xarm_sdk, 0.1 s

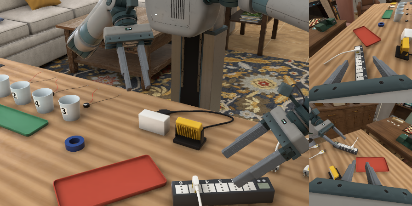R 651 262 221, 44 57 -70, 79 -62 0, 38. L 659 550 93, 50 -59 -64, -77 -64 -2, 97. Camera 1270 784 605, -70 -53 -48, -60 80 -1
right.set_servo_cartesian([651.0, 261.7, 221.0, -179.7, -45.9, 51.8])
right.set_gripper_position(254)
left.set_servo_cartesian([658.9, 550.2, 93.1, -178.5, -50.3, -51.7])
left.set_gripper_position(644)

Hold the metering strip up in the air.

right.set_servo_cartesian([651.3, 270.9, 221.1, -180.0, -45.1, 51.5])
left.set_servo_cartesian([672.1, 547.1, 85.3, -179.9, -47.2, -50.6])
left.set_gripper_position(624)
